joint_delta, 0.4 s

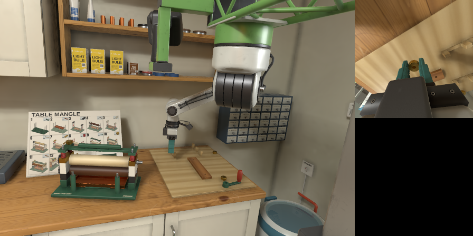R joints 38 92 -117 109 82 -64 -2, 828 50 998, 0 0 -100, 97 -25 1, 26. Torso joints 575. Base. Camera -210 300 1423, 94 -25 -23, -24 -97 6

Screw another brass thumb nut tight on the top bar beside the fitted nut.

R414527540547527469462489 T499 B500500500
